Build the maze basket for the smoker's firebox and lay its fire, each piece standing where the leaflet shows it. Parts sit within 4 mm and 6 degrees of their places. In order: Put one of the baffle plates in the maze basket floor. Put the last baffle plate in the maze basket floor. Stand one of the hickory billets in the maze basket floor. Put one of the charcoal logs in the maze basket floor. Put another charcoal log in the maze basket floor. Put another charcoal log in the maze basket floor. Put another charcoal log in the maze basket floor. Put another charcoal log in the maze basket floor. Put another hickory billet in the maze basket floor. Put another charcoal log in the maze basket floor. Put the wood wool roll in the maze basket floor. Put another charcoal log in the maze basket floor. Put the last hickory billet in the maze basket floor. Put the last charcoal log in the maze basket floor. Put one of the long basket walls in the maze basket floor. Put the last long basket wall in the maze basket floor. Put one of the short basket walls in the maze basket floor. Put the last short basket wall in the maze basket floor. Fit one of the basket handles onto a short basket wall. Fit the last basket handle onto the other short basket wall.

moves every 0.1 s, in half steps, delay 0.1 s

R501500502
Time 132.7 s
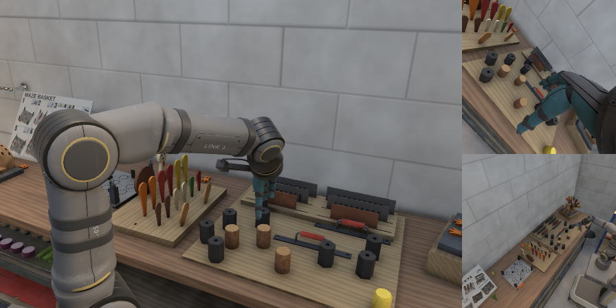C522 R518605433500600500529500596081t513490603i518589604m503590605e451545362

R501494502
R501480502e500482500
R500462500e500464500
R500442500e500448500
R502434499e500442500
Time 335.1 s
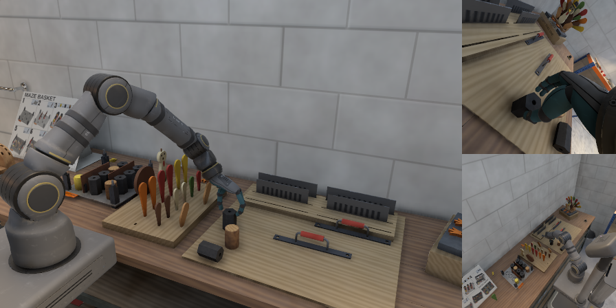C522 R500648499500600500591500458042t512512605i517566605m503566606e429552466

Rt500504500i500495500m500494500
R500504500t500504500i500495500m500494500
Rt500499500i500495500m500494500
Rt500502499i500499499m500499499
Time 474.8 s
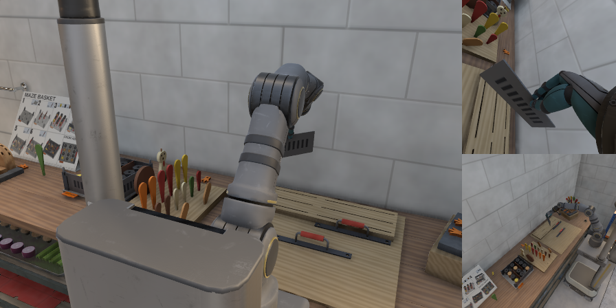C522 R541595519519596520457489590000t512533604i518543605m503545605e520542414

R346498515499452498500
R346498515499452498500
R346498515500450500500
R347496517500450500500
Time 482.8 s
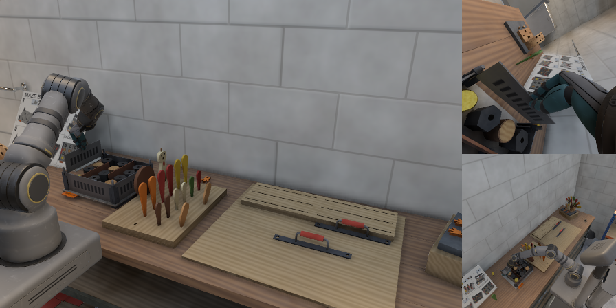C522 R361630582506597526414492551000t513532604i519542605m503545604e393556487

R502510499
R502510499
hold
hold
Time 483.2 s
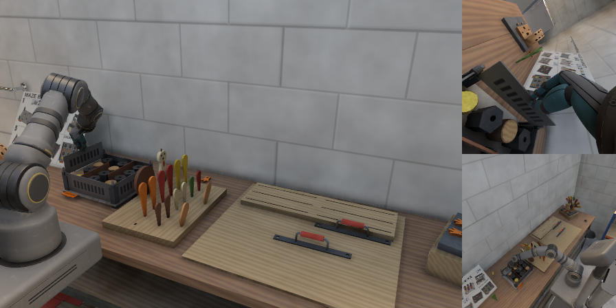C522 R361631582506596526415491553000t513532604i519542605m503545604e394557487

hold
hold
R502508499502500499500
R501522497
R501540497
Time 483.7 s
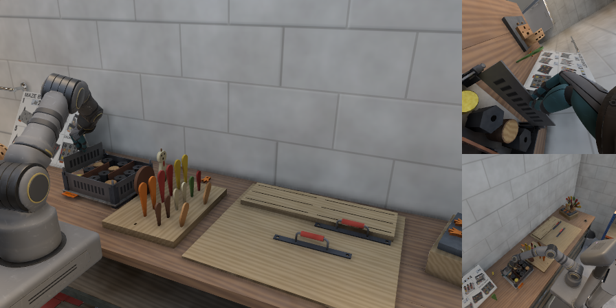C522 R361633582506596526415491553000t513532604i519542605m503545604e394557487

R501550497
R502554499
R503552498
R503544498
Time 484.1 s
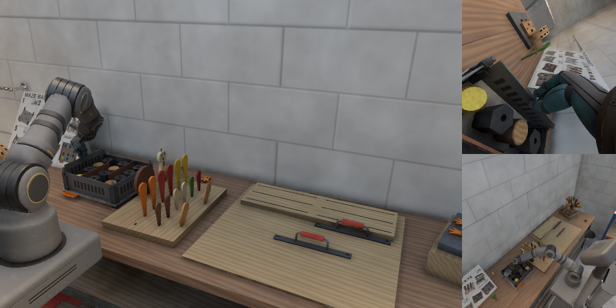C522 R361640582507596526415491553000t513532604i519542605m503545604e395560489

R502534499t502510497i498494498m500497499
Rt501503499i499498499m500499499
R502508499t500499500i501500500m500501500
Rt500499500i501501500
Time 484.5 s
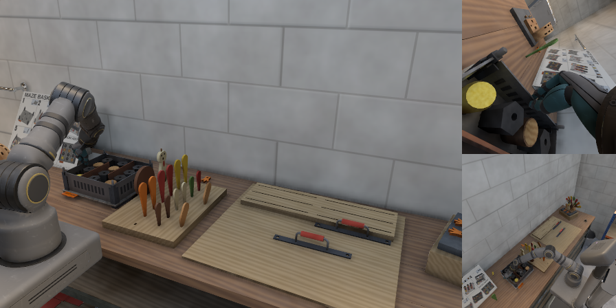C522 R361645582506596526415491553000t513531605i518543605m503545604e396563491

Rt500498500i501502500m500502500
Rt500498500i500503500m500503500
Rt500495500i500507500m500506500
Rt500496500i499507500m500505501
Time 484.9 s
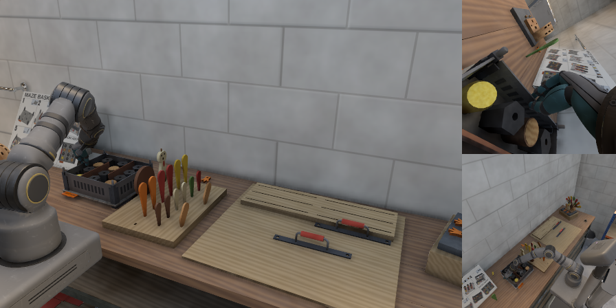C522 R362645581506596526415491553007t512528605i519546605m503549604e396563491

Rt500498500i499506500
hold
Rm500501500
hold
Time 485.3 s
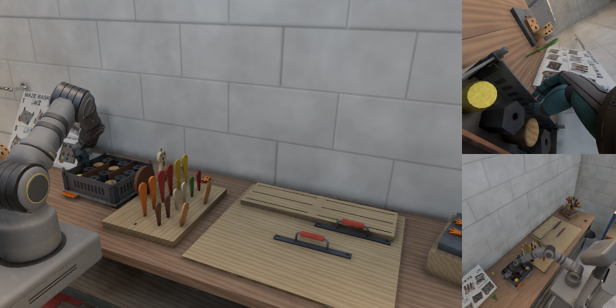C522 R362645581507596526415491553014t512526605i518552605m503552605e396563491

hold
R502476499
R506452498t500497500i500503500m500503500
R525424491501508502500t500492500i499508500m500508500
R550410482499518503500
R586410471496528505500
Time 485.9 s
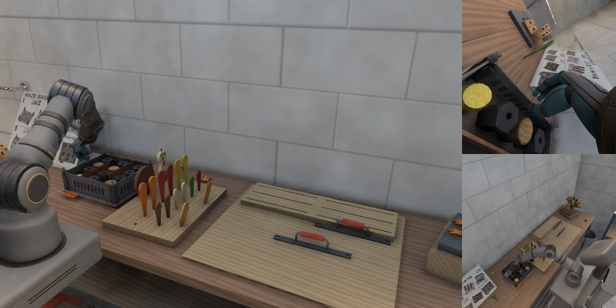C522 R363639581507596526416491554023t512522605i518557605m503557605e396558487

R611420462494534506500i500502500e517430434
R630430455495538508500e521436432
R638438452495540508500e521442432
R642442452495542508500
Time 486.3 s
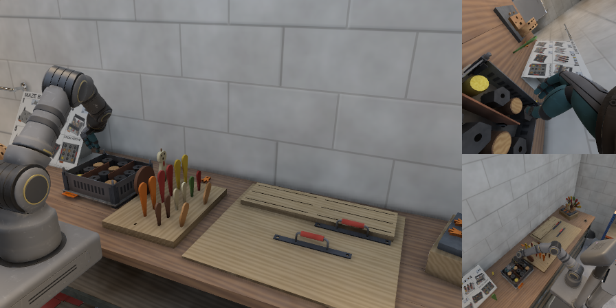C522 R379626576508597523427490568029t512518605i517560605m503560605e400548477

R644444453494542506500
R645448452493542507500
R644450451494540506500
R649456450494540506500
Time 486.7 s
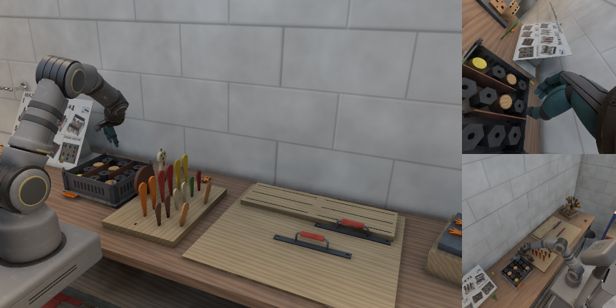C522 R400618568509598519444489582030t512518605i518560605m503560605e402541468

R647464449495540508500
R650474449495542508500
R650484449495542508500
R651494451494542506500
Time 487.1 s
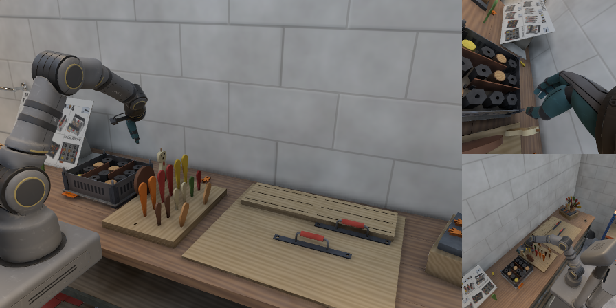C522 R423613561509599515463489592030t512518605i518560605m503560605e405539463

R653504450494540506500
R651514451494540506500
R650522449495540508500
R649534450495542508500
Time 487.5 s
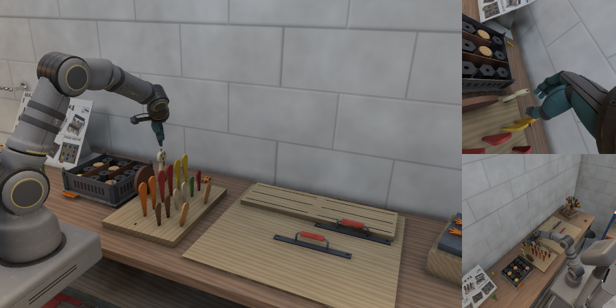C522 R445613553508599510484491598030t512518605i518560605m503560605e410541462

R649540450495542508500
R645548452494542506500
R644552451494542506500
R644554451494542506500
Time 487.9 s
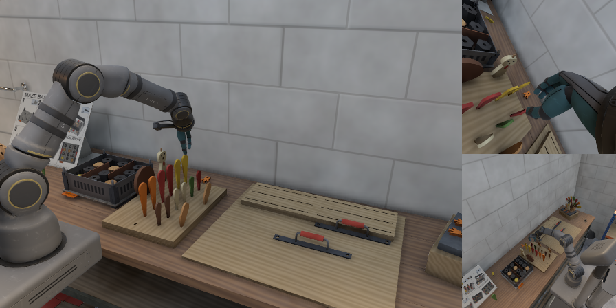C522 R468619545505600506506494600030t512518605i518560605m503560605e417546464

R642554452494540506500
R636552453496540505500
R627548457496540505500
R608542464496538505500
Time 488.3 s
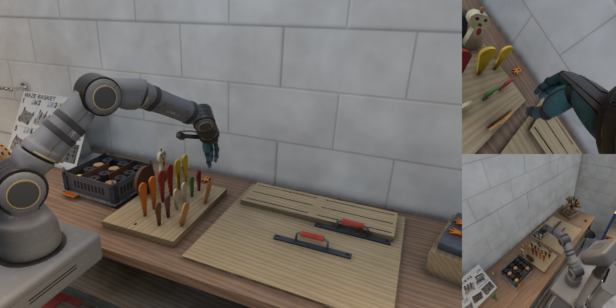C522 R489628538502600502527497596030t512518605i518560605m503560605e426556467

R588534470496534505500
R558522482
R531512490498514501500
hold
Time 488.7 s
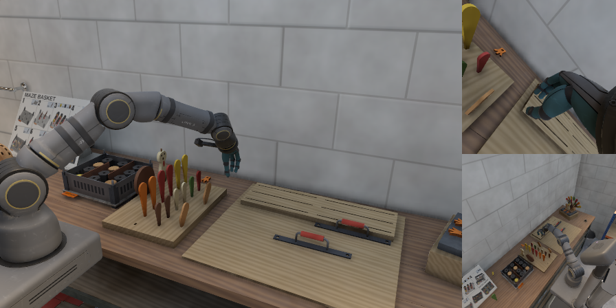C522 R502633534500600500543500590030t512518605i518560605m503560605e430563469

hold
hold
hold
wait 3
R499500503
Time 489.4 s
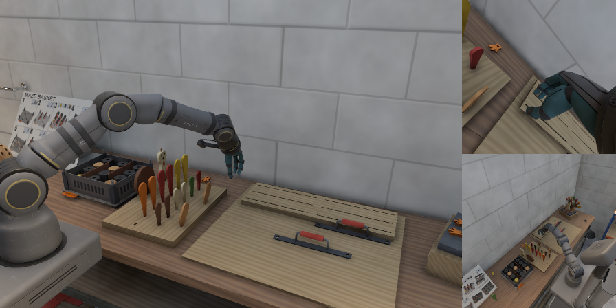C522 R503633533500600500544500590030t512518605i518560605m503560605e430563469

hold
hold
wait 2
B500498500
B500491500
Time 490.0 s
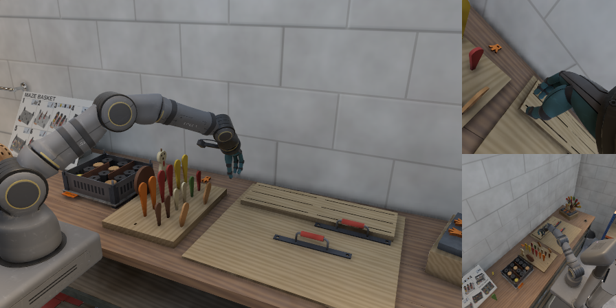C522 R503633534500600500544500590030t512518605i518560605m503560605e431563469

B500481500
B500470500
B500459500
B500450500
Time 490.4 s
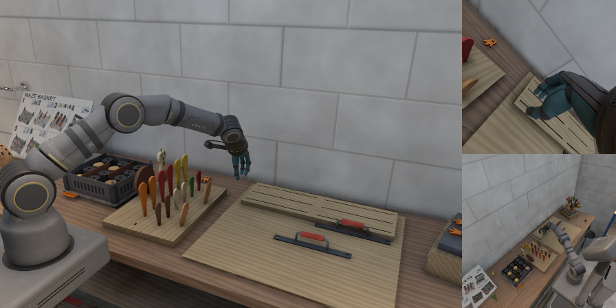C522 R512633529500600500544500590030t512518605i518560605m503560605e440563464

B500443500
B500437501
B500431501
B500427500
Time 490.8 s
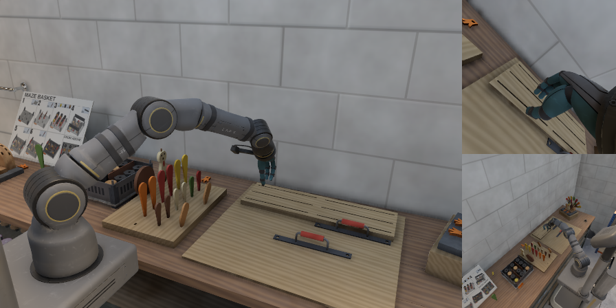C522 R534633519500600500544500590030t512518605i518560605m503560605e462563454

B500425500
B500425500
B500427501
B500430500
